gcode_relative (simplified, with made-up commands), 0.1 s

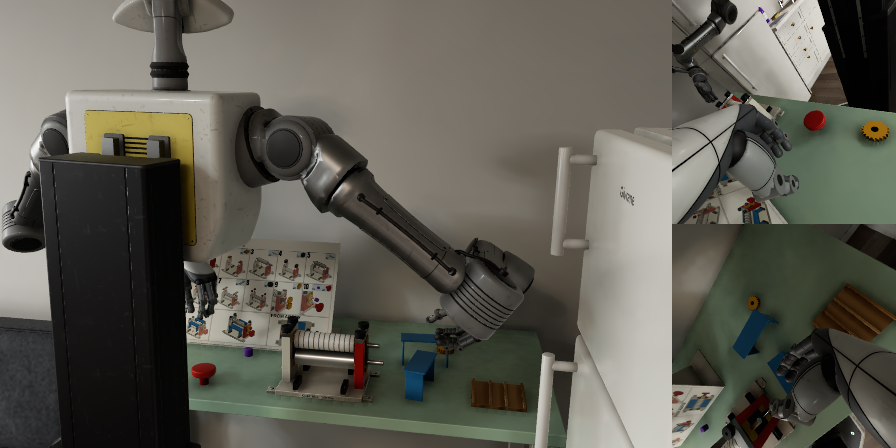R 479 -394 158, -3 94 -35, 46 -30 -83, 34, tips 14 26 134, 25 76 135, 7 75 136, -11 76 131. L 406 200 134, 1 0 -100, 34 94 0, 36, tips 14 -25 134, 26 -77 136, 6 -77 135, -11 -43 71. Base. Camera -945 -721 707, 91 37 -21, 38 -93 1

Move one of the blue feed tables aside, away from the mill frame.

T1 G91 G1 X-0.7 Y-2.6 Z-6.5 A2.1 B1.8 C-3.0 S33.4
T2 G91 G1 X0.0 Y0.0 Z0.0 A0.0 B0.0 C0.0 S35.7
